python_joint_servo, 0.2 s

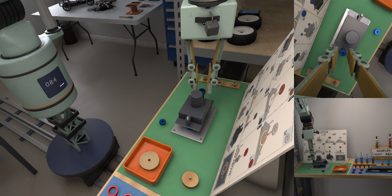R joints -7 45 95 -3 41 -99, 854 90 103, 0 -4 -100, -95 -32 1, 29. Torso joints 167. Camera 998 -371 475, -48 60 -65, 84 51 -15
arm.servo_j([-0.124, 0.787, 1.650, -0.058, 0.711, -1.724])
arm.gripper.move(0.029)
torso.move(0.167)

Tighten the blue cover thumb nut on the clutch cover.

arm.servo_j([-0.122, 0.788, 1.653, -0.049, 0.703, -2.082])
